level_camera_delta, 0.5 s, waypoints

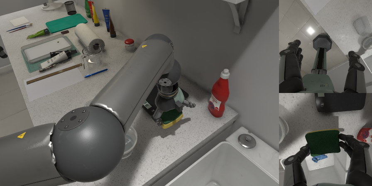R 67 555 468, 9 98 19, 83 -18 54, 73, tips 0 -47 145, 23 43 147, 0 44 147, -23 88 141. L -534 310 560, 0 100 0, 98 0 -18, 126, tips 0 76 145, 23 -74 147, 0 -74 147, -23 -74 147. Camera 1592, -5 68 73, 100 8 0

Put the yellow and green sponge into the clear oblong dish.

R436475525500459497488t500501500i500499500m500499500r500510492 L501500500500500500500
